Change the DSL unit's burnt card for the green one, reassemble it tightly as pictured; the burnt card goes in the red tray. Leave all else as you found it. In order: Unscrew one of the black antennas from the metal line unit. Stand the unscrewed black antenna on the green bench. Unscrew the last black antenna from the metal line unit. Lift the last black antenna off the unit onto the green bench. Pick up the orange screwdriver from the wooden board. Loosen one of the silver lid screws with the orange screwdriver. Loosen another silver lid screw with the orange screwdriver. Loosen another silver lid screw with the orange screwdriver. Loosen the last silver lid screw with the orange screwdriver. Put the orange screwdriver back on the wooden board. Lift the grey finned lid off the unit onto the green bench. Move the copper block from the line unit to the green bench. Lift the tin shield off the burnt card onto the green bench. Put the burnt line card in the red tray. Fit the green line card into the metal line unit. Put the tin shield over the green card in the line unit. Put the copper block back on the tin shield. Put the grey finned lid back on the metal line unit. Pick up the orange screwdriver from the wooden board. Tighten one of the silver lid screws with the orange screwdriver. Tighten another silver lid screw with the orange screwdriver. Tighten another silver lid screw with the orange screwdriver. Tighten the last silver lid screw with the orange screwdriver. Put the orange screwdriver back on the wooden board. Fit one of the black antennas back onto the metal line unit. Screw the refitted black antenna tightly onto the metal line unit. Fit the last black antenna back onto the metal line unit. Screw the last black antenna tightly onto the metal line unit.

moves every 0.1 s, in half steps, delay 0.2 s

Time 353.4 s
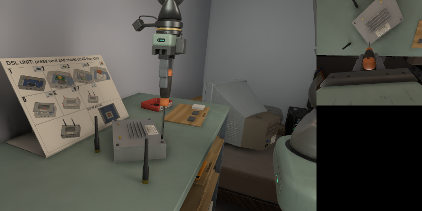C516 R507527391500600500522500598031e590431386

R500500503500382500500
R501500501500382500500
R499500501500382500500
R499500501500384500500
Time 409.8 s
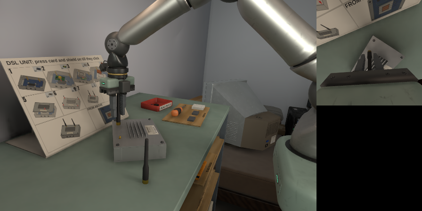C516 R469560422500600500557500582025e546459400

R500500500500384500500
R500500500500384500500
R501500499500382500500
R500500500500382500500
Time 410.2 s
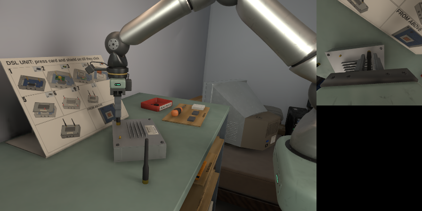C516 R469559422500600500482500598025e549459407

R500500500500384500500
R500500500500384500500
R500502500500382500500
R500500500500382500500
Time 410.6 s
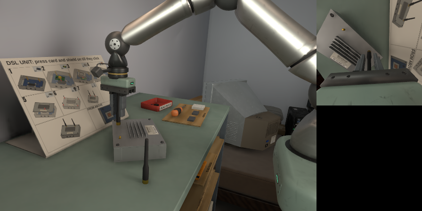C516 R469559422500600500407500537025e551461414

R500500500500384500500
R500500500500392500475
R500500500500432500500
hold
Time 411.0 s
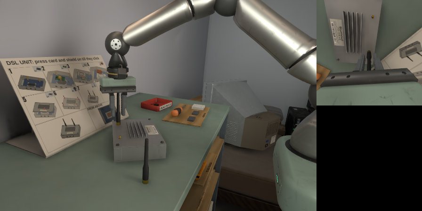C516 R469559422500600500413500451025e552464421

hold
hold
R500500500500500500500
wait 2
R500500500500550500500
R499502499500600500500e494490479
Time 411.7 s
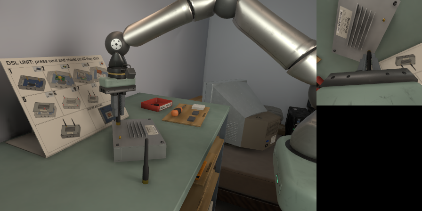C516 R470559422500600500424500435014e553465424

R499502499500616500500
R499500499500616500500
R500500500500616500500
R500500500500618500500
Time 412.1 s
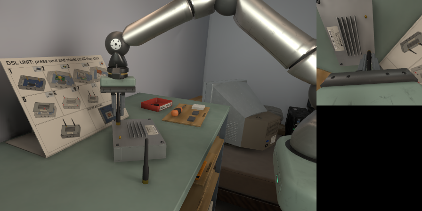C516 R470559422500600500401500489014e552463420

R500502500500618500500
R499502499500616500500
R499502499500616500500
R500502500500618500500
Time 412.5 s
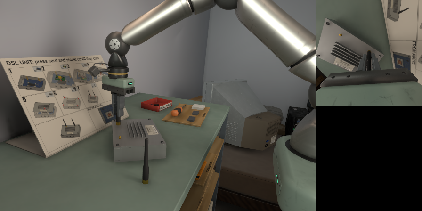C516 R470559422500600500430500571014e550461412

R500502500500618500500
R500500500500616500500
R499500499500616500500
R499502499500616500500
